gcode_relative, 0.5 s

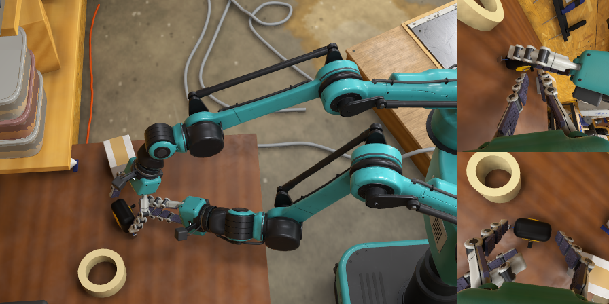R 895 -18 52, 44 22 -87, 45 -89 0, 100. L 832 -17 71, 86 -40 -32, 18 -35 92, 21. Camera 631 862 1728, 0 -53 -85, -100 5 -3

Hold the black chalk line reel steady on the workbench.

T1 G91 G1 X1.2 Y1.3 Z-4.0
T2 G91 G1 X3.4 Y-2.2 Z-1.4
